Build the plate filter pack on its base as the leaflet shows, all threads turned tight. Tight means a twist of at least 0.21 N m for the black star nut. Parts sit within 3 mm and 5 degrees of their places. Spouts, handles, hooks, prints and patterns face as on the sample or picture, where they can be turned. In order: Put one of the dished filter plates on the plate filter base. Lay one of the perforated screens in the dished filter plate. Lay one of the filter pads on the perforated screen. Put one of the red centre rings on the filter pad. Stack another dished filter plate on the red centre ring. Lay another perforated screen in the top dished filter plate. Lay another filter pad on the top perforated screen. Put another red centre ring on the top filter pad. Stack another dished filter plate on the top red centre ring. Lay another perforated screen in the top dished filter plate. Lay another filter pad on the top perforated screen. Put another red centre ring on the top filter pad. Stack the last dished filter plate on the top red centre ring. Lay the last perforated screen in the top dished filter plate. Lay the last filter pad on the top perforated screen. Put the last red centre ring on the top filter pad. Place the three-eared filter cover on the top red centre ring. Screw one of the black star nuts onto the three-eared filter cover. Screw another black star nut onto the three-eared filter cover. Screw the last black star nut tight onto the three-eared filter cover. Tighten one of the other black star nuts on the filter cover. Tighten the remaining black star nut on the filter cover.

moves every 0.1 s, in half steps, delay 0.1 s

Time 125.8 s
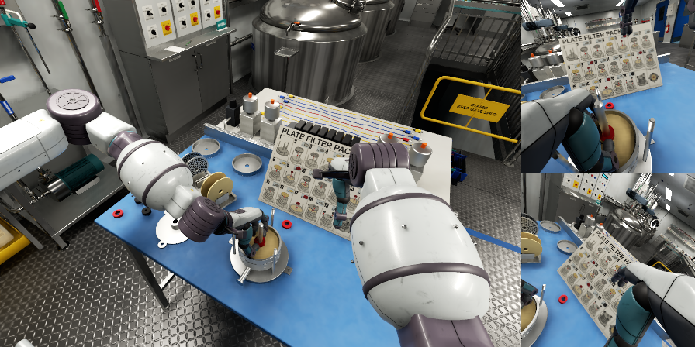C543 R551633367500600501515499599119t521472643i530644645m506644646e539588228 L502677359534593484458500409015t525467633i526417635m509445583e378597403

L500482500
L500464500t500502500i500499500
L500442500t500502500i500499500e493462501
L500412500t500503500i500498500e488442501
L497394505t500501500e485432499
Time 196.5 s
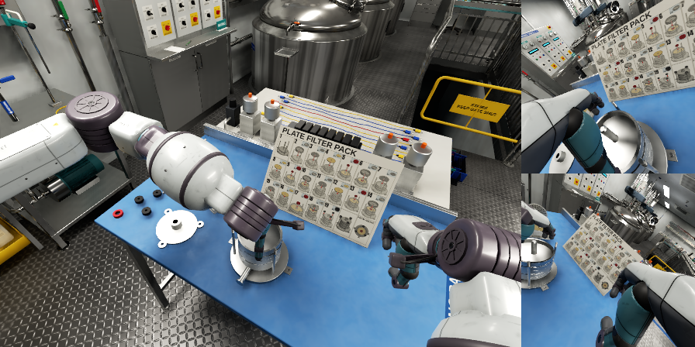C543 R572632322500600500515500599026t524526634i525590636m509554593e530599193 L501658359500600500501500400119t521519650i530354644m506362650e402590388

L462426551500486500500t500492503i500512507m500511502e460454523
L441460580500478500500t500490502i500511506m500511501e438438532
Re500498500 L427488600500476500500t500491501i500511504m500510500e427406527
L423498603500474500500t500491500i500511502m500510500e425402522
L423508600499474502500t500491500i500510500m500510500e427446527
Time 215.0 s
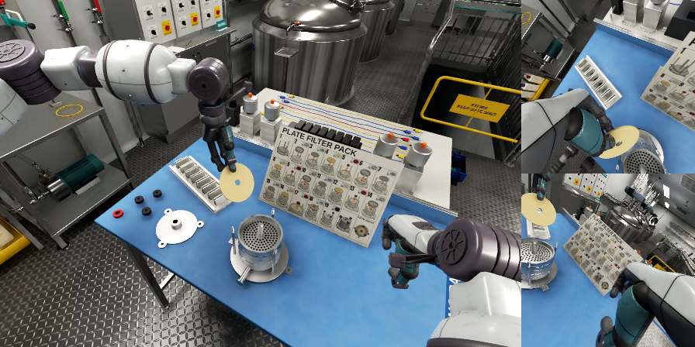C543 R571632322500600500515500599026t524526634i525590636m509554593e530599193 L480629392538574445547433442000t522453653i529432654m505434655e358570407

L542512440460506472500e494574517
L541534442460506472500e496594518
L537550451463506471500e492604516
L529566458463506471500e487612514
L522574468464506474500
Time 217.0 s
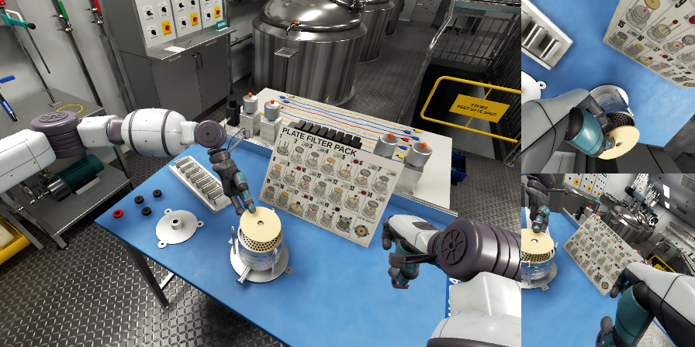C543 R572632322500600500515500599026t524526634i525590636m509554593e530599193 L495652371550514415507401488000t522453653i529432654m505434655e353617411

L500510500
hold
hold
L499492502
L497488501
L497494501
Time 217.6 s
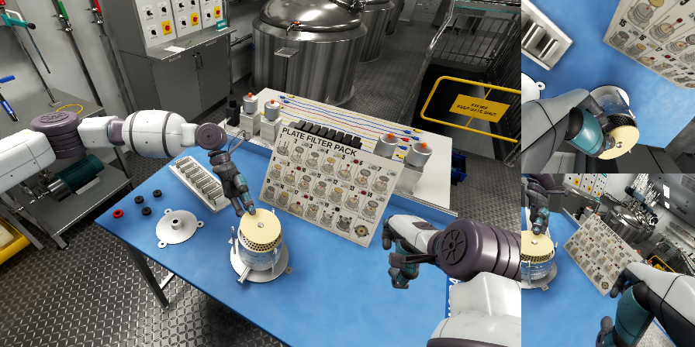C543 R572632322500600500515500599026t524526634i525590636m509554593e530599193 L494654371550514415507401488000t522453653i529432654m505434655e353617411

L499506502
L499514502
L499514502
L499510502
L500506500t499488496i500507498
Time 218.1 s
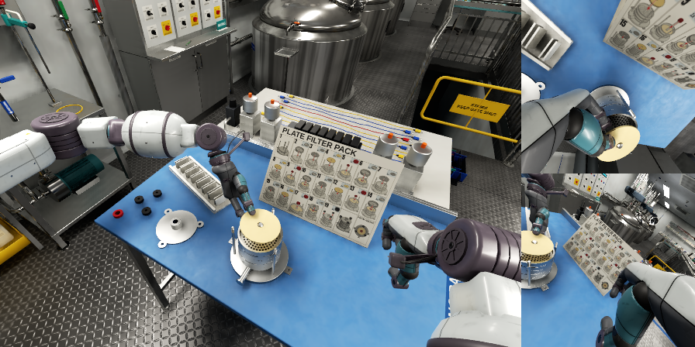C543 R572632322500600500515500599026t524526634i525590636m509554593e530599193 L494655371550514415507401488000t522453653i529432654m506435655e353617411

hold
hold
L500504500505500503500
L501502498512500508500
L502498496521500512500
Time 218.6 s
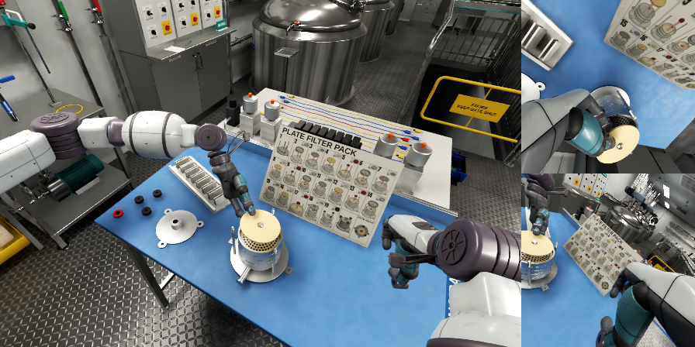C543 R571632322500600500515500599026t524526634i525590636m509554593e530599193 L494655371550515415508401487000t522453653i530432655m506436655e353617411

L503496495527500518500
L503494493532500520500
L505496494534500521500e545416490
L504500495535502519500
L503504495535502519500
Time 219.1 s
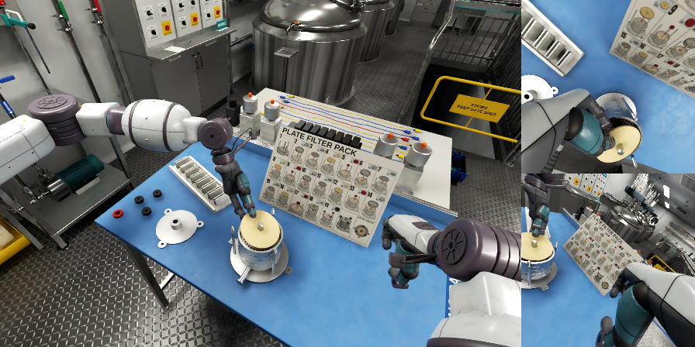C543 R572632322500600500515500599026t524526634i525590636m509554593e530599193 L495655370547541422522409465000t521453653i530432655m505434655e360602410

L503508495535500519500
L503508495533500518500
L503508495525500517500
L502508496519500511500
hold
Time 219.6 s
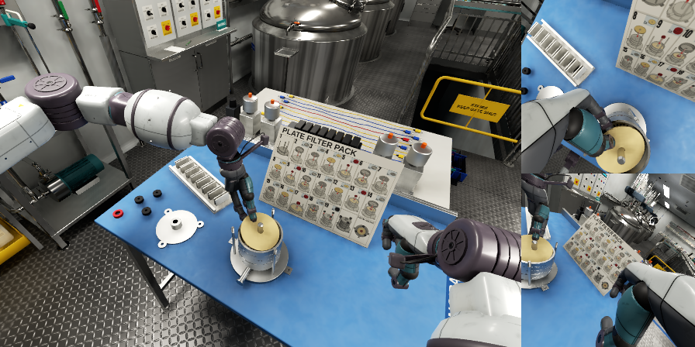C543 R571632321500600500515500599026t524526634i525590636m509554593e530599193 L495657370538567436534426442000t521453653i530431655m505434655e371587406

L500506500504500502500
hold
hold
Lt500491497i500506498m501504498
L497506505t500497499i500502499m500501499
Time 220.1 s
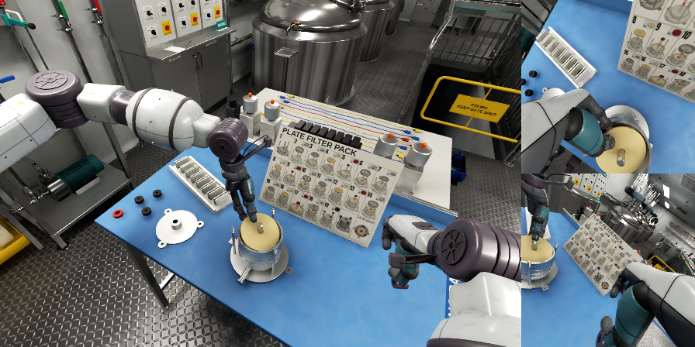C543 R571632321500600500515500599026t524526634i525590636m509554593e530599193 L495657370536571439536429439000t521453653i530431655m505434655e373585404

L492506516t500501500i500499500m500499500e492496503
L483502530
L467484546i500499500m500497501
L450468558t500499499i500498500m500498500
L436452569t500502500i500497500m500495500
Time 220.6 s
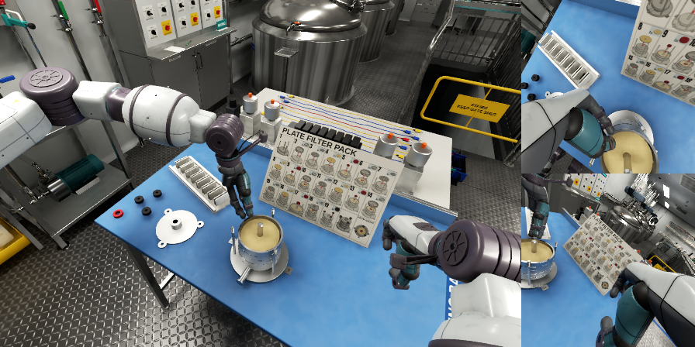C543 R572632321500600500515500599026t524526634i525590636m509554593e529599193 L490656376536571439536429439003t521455653i530430655m506433655e369584406

L424452574t500506500i500494500m500492499e422476520
L418456578t500508500i500492500m500490499e413476518
L416460577t500506500i500494500e413480515
L415464579t500503500e412488513
L412468580m500499500e415492510
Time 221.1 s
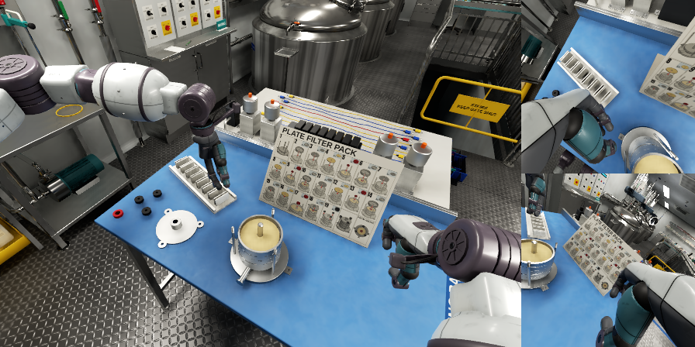C543 R572632321500600500515500599026t524526634i525590636m509554593e529599193 L471645395537571439536429439020t521462653i530422655m506422654e348579411

L412468580e419494507
L413474578e420500505
L413476578e420500501
L412474580e425498499
L411478579e428496496
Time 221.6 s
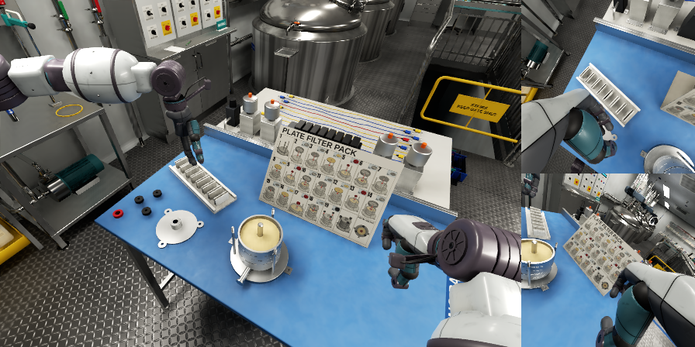C543 R572632322500600500515500599026t524526634i525590636m509554593e529599193 L449638415536570439536429439021t521463653i530422655m506421654e327578412

L412480580e436498495
L413484578e436502494
L420486573e445502494
L440492555
L459494538
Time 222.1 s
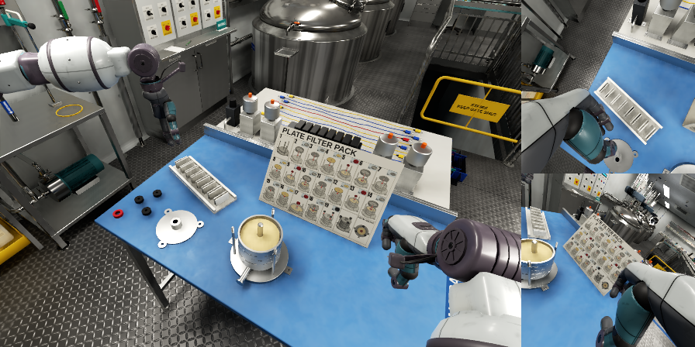C543 R571632322500600500515500599026t524526634i525590636m509554593e530599193 L427634434536570439536429439021t521463653i530422655m506421654e310578411

L481502517
hold
hold
hold
hold
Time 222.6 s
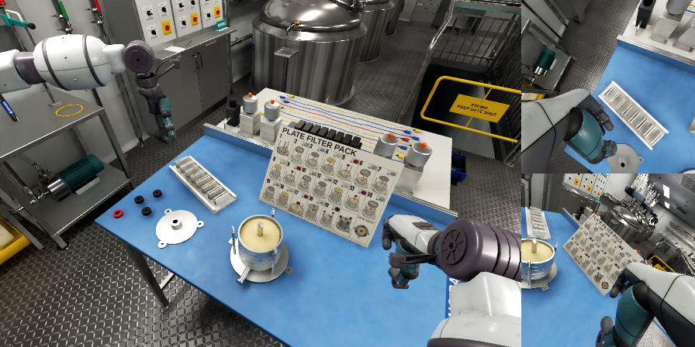C543 R572632322500600500515500599026t524526634i525590636m509554593e530599193 L424633437536571439536429439021t521463653i530422655m506421654e307578410

R483496507499498502500 Lt500503500i500497500m500497500
R462494515499496502500 Lt500507500i500493500m500493500
R431494527498492504500 Lt500510500i500490500m500490500
R407498535498488504500 Lt500511500i500489500m500489500
R389506542499486506500 Lt500511500i500490500m500490500
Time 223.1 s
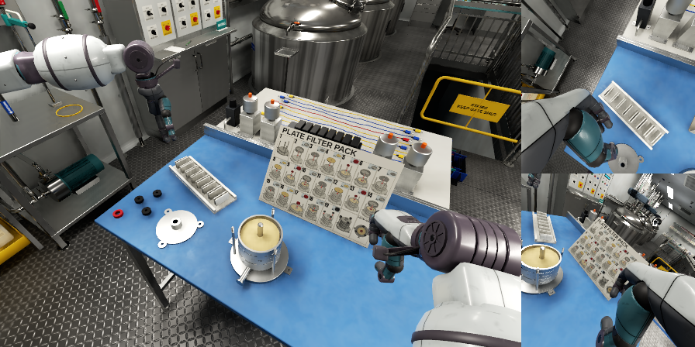C543 R562631325499600499511501599026t524526634i525590636m509554593e530599194 L424633437536571439536429439037t521470653i530413655m505413654e307578410

R382516543498486508500 Lt500507500
R381522544498486508500
R383526545498486508500
R383530545498484508500
R383532545498484508500
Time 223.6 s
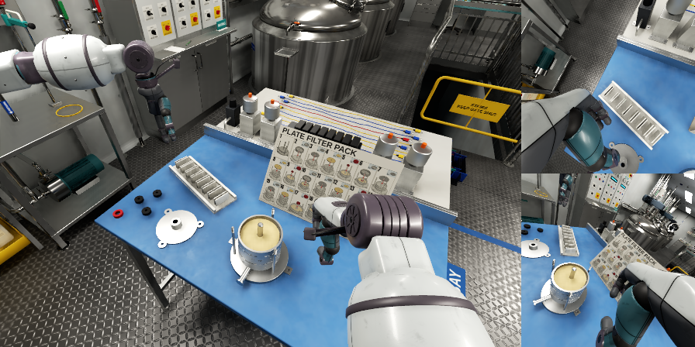C543 R533636336494600497499503600026t524526634i525590636m509554593e532598199 L424633437536571439536429439053t521479653i530405655m505405654e307578410

R383532545498484508500e517496548 Le501500498
R383532545498486508500e519494552
R383532544500486509500e516496559
R383536544498486508500e519502562
R385534544498486508500e517500570
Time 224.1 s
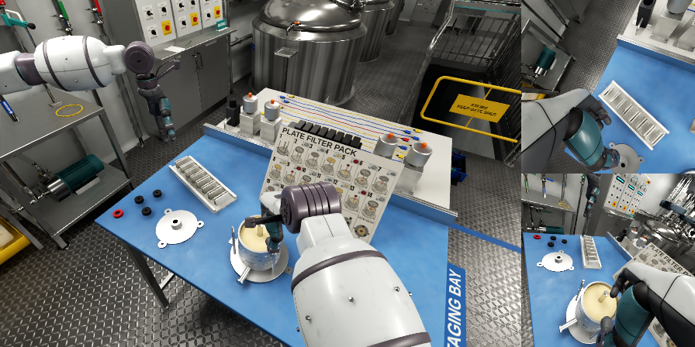C543 R503644347488599494486505599026t524526634i525590636m509554593e536598212 L424634437536571439536429439053t521479653i530405655m505405654e307579411

R383536544498484508500e516502581
R383536544500484509500e514504582
R383538545501486507500
R384536546499486506500
R383538544498486508500e504512606
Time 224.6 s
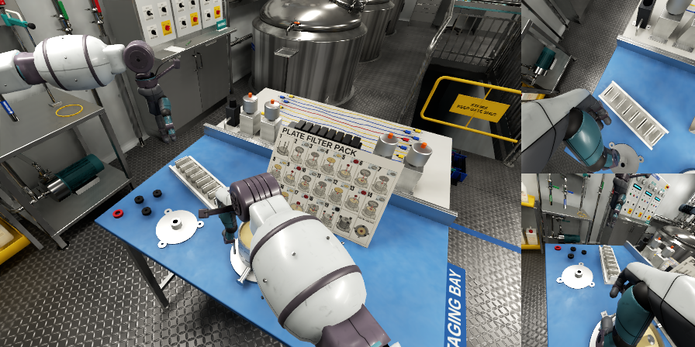C543 R473653358484598491473505596026t524526634i525590636m509554593e540599233 L424633437536571439536429439053t521479653i530405655m505405654e307579410

R383538544498486508500e500512606 Le501496498
R383536544500486509500e494514608
R384534546501484507500e487518614
R384542542499486506500e482526616 L498504499
R384538546499486506500e477526616
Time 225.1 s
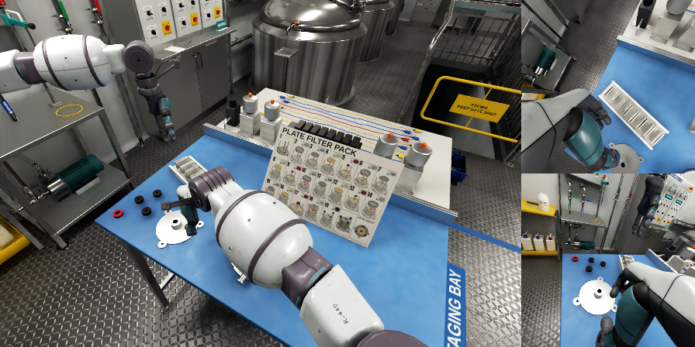C543 R444663368479597486460505592026t524526634i525590636m509554593e539602261 L424634437536571439536429439053t521479653i530405655m505405654e307578410

R383538544498486508500e467530618
R383540544498486508500e462532615
R383538544500486509500e455532611
R383540544501486507500e449534611
R385538544501486507500e441536609
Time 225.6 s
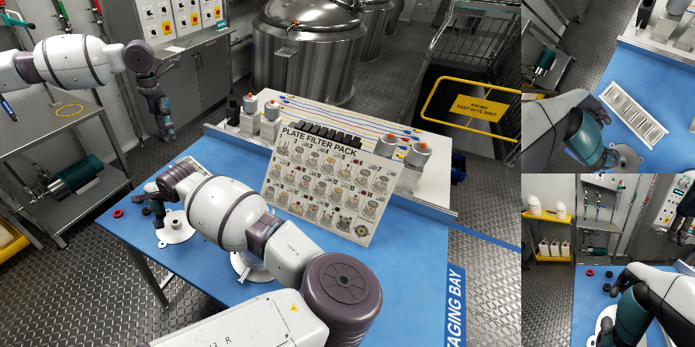C543 R414672379475595481449504586026t524526634i525590636m509554593e531609291 L424633437536571439536429439053t521479653i530405655m505405654e307578410

R385538544499486506500e436538605
R385536544498486508500e430540599
R389534542501486507500e430538590
R399532540501488507500e430536580
R423524531500492504500e445528558
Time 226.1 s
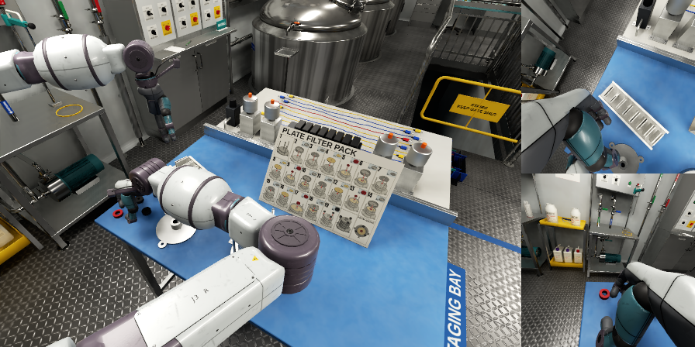C543 R386681389473593477438501579026t524526634i525590636m509554593e514618317 L424633438536571439536429439053t521479653i530405655m505405654e307578410

R447516521500494504500e462520537
R477506511
hold
hold
hold
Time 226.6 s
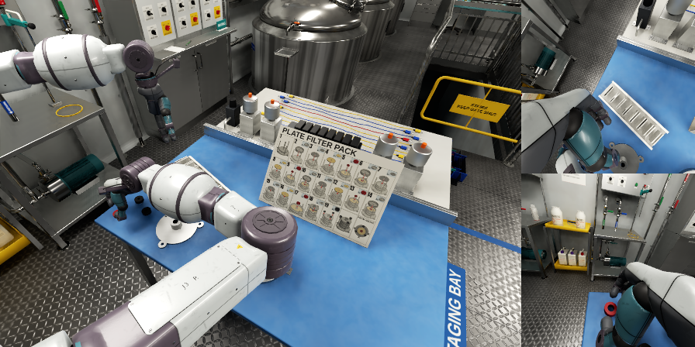C543 R376683393472593475435500576026t524526634i525590636m509554593e505622326 L424633437536571439536429439053t521479653i530405655m505405654e307579410

hold
hold
hold
R494510508
R486522515
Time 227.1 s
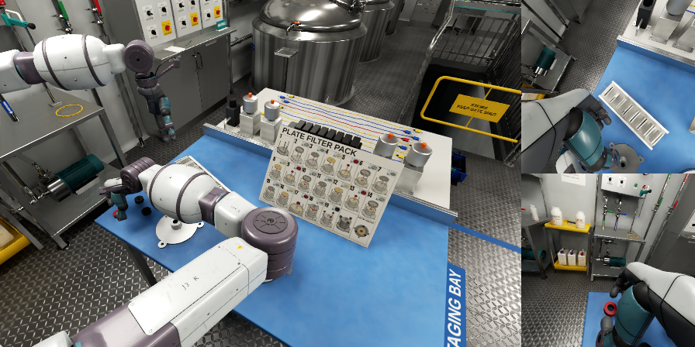C543 R376683393471593476435500576026t524526634i525590636m509554593e505622326 L424633437536571439536429439053t521479653i530405655m505405654e307579410

R480536524
R479542525
R484540519
R494536508
R498528499
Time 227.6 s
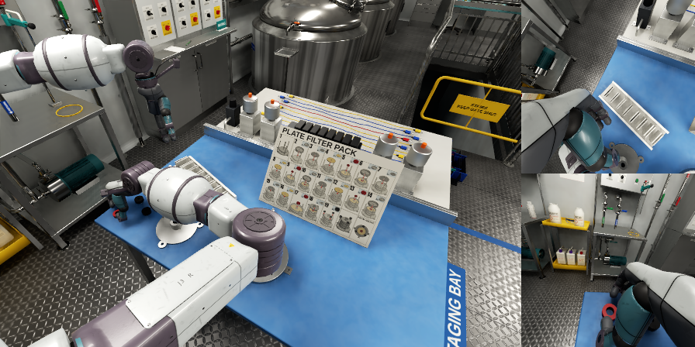C543 R372692398472593475435500576026t524526634i525590636m509554593e500628330 L424633438536571439536429439053t521479653i530405655m505405654e307579410

R501520498
R500510500
hold
hold
hold
Rt500502500i500499500
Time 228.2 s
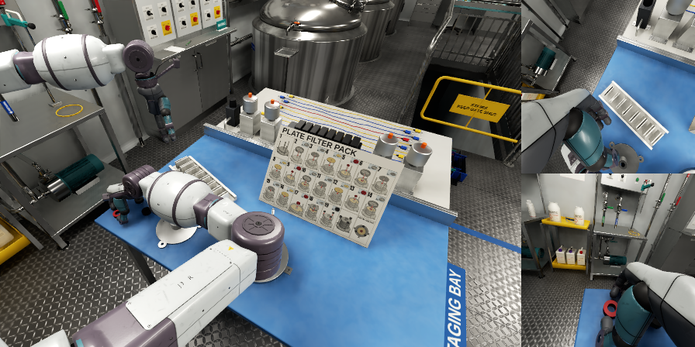C543 R372695398471593476435500576026t524526633i525590635m509554593e499630329 L424633437536571439536429439053t521479653i530405655m505405654e307579410

Rt500505500i501495500
hold
Ri500495500
Rt499503500i500496500
Ri500496500
Rt499503500i500496500
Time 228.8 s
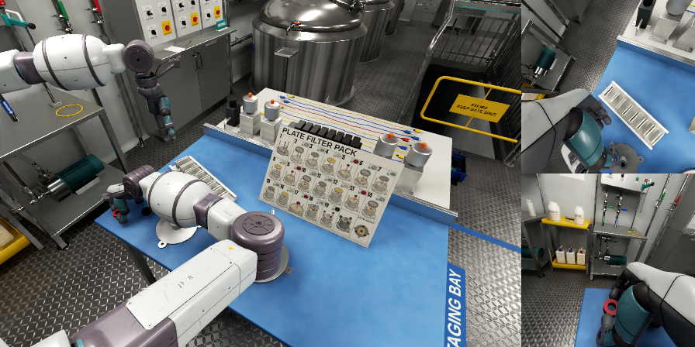C543 R372695398472593476435500576018t525531633i526583635m509554593e499630329 L424633437536571439536429439053t521479653i530405655m505405654e307579410

Rt499500500i500501500
Rt499501500i500499500m500500499
Rt500503499i501497499m500500496
R500502500t500505499i501495498e499492502
R505488498m500500496
R515468496t500505499i501494498m500500496
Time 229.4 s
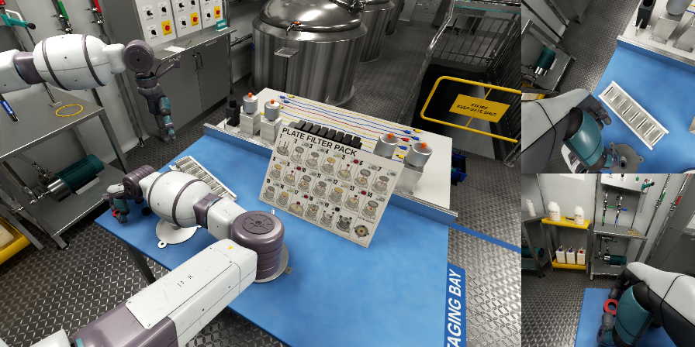C543 R372695398472593476435500576015t525533632i526582634m509554589e499630329 L424633437536571439536429439053t521479653i530405655m505405654e307578410

R545446489t499503499i500495499m500500496
R573432478t499501500i500497500m500500496
R599430470m500500496e571456436
R605436466t500502500i501495499m500500496e574458425
R611438467t500502499i501495498e571460419
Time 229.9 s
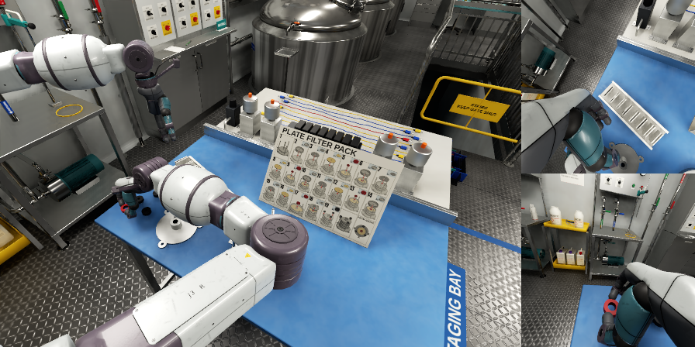C543 R387681393471593476435500576015t524533633i526582635m509555583e510622321 L424633437536571439536429439053t521479653i530405655m505405654e307578410

R611442467t501503499i501494498m500501497
R614444466t501504498
R615448465t500505498i501494498m500501498e554476411
R617450465e551472409
R615452465
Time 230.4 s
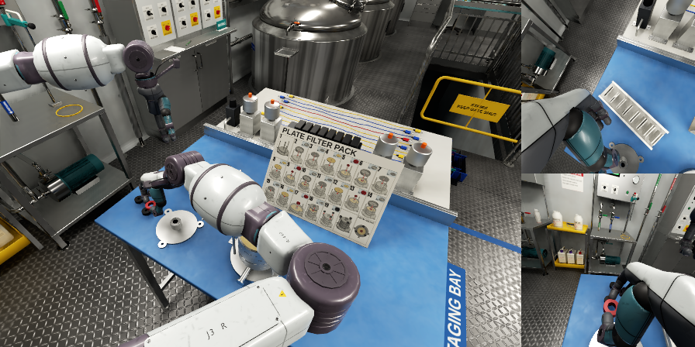C543 R415667385471593477436499576015t525533633i526582635m509556579e526615299 L424633437536571439536429439053t521479653i530405655m505405654e306578410

R615454465
R617456465
R619458464e528480414
R619460464e523476420
R619462464e520480418
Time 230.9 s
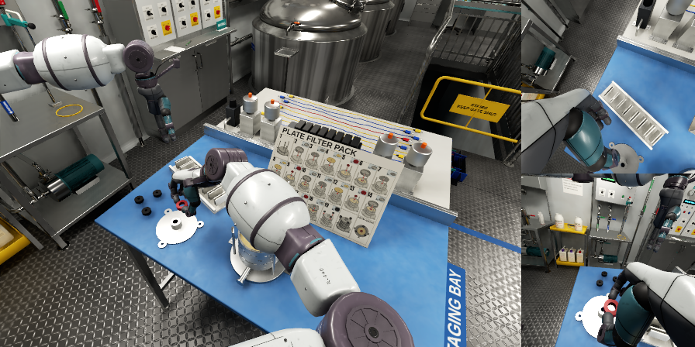C543 R444656376471593477435499576015t525533633i526582635m509556579e536611276 L424633437536571439536429439053t521479653i530405655m505405654e306579410

R620464463e514488425
R624466464e512486430
R623474462e509490435
R624476464e506490441
R624482464e504494446
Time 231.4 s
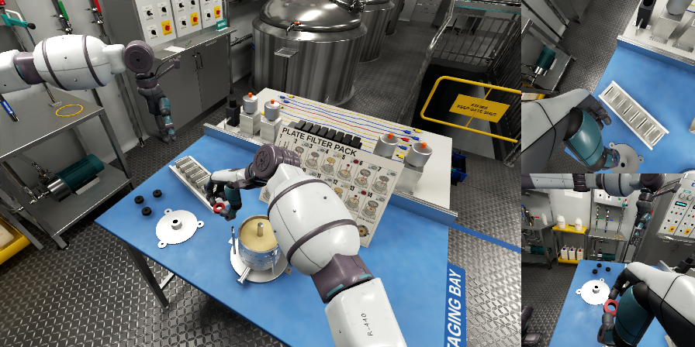C543 R474648367471593477435499576015t525533633i526582635m509556579e540607256 L424633437536571439536429439053t521479653i530405655m505405654e307579410

R618494464e502498454
R607502467e501498461
R578512478
R546516487
R518518495
